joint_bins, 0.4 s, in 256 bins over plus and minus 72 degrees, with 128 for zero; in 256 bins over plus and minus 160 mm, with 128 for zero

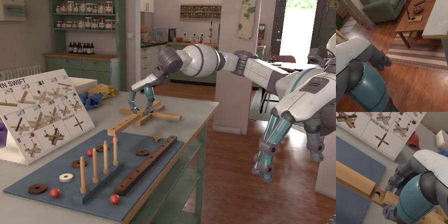R joints 97 106 -54 116 68 -74 62, 558 -682 961, 1 1 -100, 70 -71 0, 23, tips 22 37 152, 33 81 154, 9 81 154. L joints 145 54 -74 132 82 -97 77, 585 138 1090, 0 0 -100, -100 0 0, 119, tips 21 14 152, 30 -130 154, 6 -130 154. Torso joints 273. Base. Camera 1025 494 1331, -43 -86 -28, -90 44 3

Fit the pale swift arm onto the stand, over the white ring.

131 142 121 119 139 141 109 19 128 128 128 128 128 128 128 128 128 128 128 128 128 128 128 128 255 128 128 128 128 128 128 128 128 128 128 128 128 128
